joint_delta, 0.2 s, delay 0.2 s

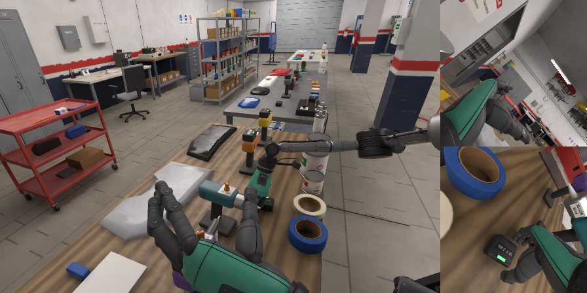R joints 43 37 -43 69 72 -72 -83, 538 -251 911, 22 -24 -95, -3 97 -25, 73, tips 15 3 124, 21 91 126, 4 91 125, -12 91 122, -27 92 108. L joints 6 22 12 129 54 -33 67, 501 219 1336, 54 -83 14, -80 -56 -22, 96, tips 15 12 123, 21 -106 124, 4 -106 125, -13 -107 122, -28 -104 102. Torso joints 399. Camera 393 415 1526, 36 -80 -48, -92 -39 -4

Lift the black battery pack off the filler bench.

R495504501507500502502489t500507500i500495500m500493500r500493500l500495501
